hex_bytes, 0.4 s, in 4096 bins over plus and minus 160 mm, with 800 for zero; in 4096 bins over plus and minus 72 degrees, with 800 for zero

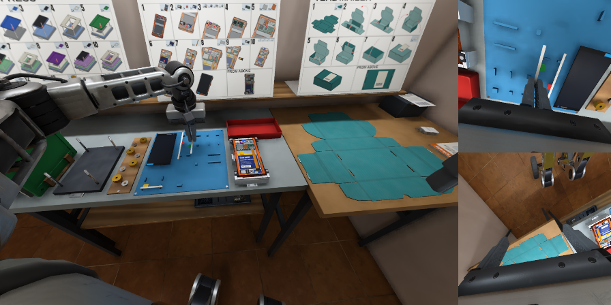R 317 162 98, 0 100 0, -97 0 26, 110. L -130 362 437, 0 100 1, -100 0 -9, 4. Base. Head 15 45. Camera 408, 0 71 71, 100 0 0

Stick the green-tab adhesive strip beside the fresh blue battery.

8008008008008008000009D83A37758177FF801F20800800800800800
